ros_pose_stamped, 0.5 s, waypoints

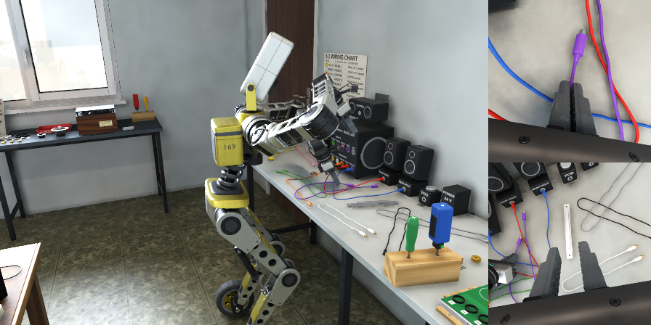R 373 -219 338, 57 0 -82, 0 -100 0, 23. L 435 28 24, 44 -15 -88, -32 -95 0, 3. Base. Camera -252 -1503 698, 16 93 -33, 98 -18 -4
right_pose: {position: {x: 0.3726, y: -0.2192, z: 0.3385}, orientation: {x: -0.954, y: 0.000, z: -0.300, w: 0.002}}
right_gripper: {position: 0.0230}
left_pose: {position: {x: 0.4352, y: 0.0276, z: 0.0238}, orientation: {x: 0.958, y: -0.157, z: 0.237, w: 0.040}}
left_gripper: {position: 0.0026}
base: {forward: 0.0000, left: 0.0000, turn_left: 0.000}

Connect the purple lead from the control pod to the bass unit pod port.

right_pose: {position: {x: 0.3726, y: -0.2191, z: 0.3385}, orientation: {x: -0.954, y: 0.000, z: -0.300, w: 0.002}}
left_pose: {position: {x: 0.4122, y: 0.0550, z: 0.0231}, orientation: {x: 0.966, y: -0.090, z: 0.241, w: 0.024}}
left_gripper: {position: 0.0257}
base: {forward: 0.0000, left: 0.0001, turn_left: 0.000}
